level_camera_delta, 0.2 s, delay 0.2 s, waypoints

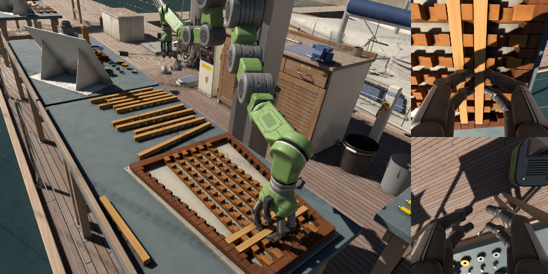R -206 547 1834, 0 100 0, 28 0 -96, 23, tips 18 -19 146, 18 19 146, -18 19 146, -18 -19 146. L 216 602 532, 0 100 1, 58 0 -81, 11, tips 19 13 145, 18 -14 145, -18 -13 146, -18 14 146. Base. Camera 633, 4 52 85, 100 -7 0

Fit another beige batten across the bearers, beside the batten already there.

R500500500500500500499t500499501i500500500m500500500r500501500 L501499498500500500503t500502500i500499500m500498500r500501500 B500500500
